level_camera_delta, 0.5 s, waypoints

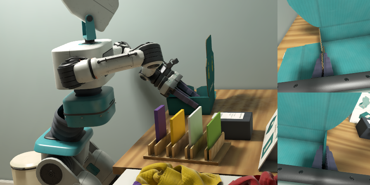R 211 504 1841, 78 59 -20, -25 1 -97, 9. L 253 532 2097, 75 63 -20, -26 0 -97, 2. Base. Camera 552, -2 23 97, 100 8 0

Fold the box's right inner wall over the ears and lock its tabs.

R502501500501500501548 L500511499499502499498 B500500500
